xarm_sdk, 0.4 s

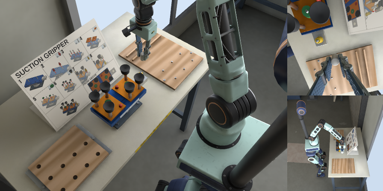R 452 -213 964, 1 -1 -100, 99 -14 1, 22. Base. Camera 43 483 1794, 29 -50 -82, -86 -51 0
arm.set_servo_cartesian([452.2, -212.8, 963.7, 179.2, 0.4, 81.7])
arm.set_gripper_position(138)
base.move(0.0, 0.0, 0.0)

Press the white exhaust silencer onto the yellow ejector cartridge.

arm.set_servo_cartesian([423.5, -146.9, 981.4, 179.7, 0.0, 81.7])
arm.set_gripper_position(0)
base.move(-0.2, 0.1, 0.0)
